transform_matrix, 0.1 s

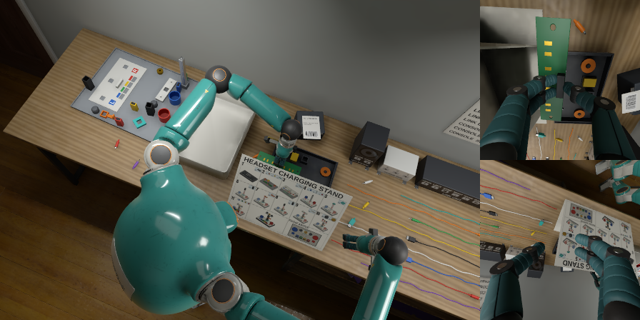R 495 -275 331, 14 29 -95, -89 46 0, 46, tips 0 -32 145, 12 31 147, -12 31 146. L 482 138 155, 0 -1 -100, 77 64 0, 7, tips 0 13 145, 12 -11 146, -12 -11 146. Base. Camera -16 -301 1492, 24 34 -91, 88 -47 6
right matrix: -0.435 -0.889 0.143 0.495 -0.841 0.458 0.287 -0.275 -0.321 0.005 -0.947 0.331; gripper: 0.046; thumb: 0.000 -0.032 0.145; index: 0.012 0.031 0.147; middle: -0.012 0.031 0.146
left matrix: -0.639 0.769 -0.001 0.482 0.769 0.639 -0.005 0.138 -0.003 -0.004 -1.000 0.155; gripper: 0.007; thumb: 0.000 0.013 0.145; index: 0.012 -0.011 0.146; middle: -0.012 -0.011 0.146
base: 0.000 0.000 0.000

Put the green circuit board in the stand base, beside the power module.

right thumb: 0.000 -0.032 0.146; index: 0.012 0.032 0.147
left matrix: -0.639 0.769 -0.001 0.486 0.769 0.639 -0.005 0.136 -0.003 -0.004 -1.000 0.151; gripper: 0.000; thumb: 0.000 -0.002 0.138; index: 0.012 0.001 0.141; middle: -0.012 0.001 0.141
